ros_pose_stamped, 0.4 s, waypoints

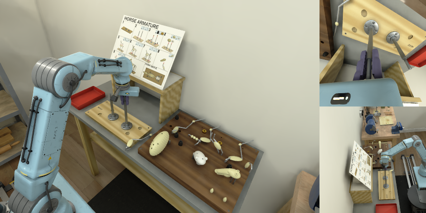R 557 118 149, 0 0 -100, -59 81 0, 12. Base. Camera 65 -464 714, 64 46 -61, 62 -78 6
pose: {position: {x: 0.5569, y: 0.1180, z: 0.1487}, orientation: {x: -0.310, y: 0.951, z: 0.000, w: 0.001}}
gripper: {position: 0.0122}
base: {forward: 0.0000, left: 0.0000, turn_left: 0.000}

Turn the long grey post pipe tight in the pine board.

pose: {position: {x: 0.5625, y: 0.1196, z: 0.1486}, orientation: {x: 0.117, y: 0.993, z: 0.003, w: -0.001}}
gripper: {position: 0.0004}
base: {forward: 0.0000, left: 0.0001, turn_left: 0.000}
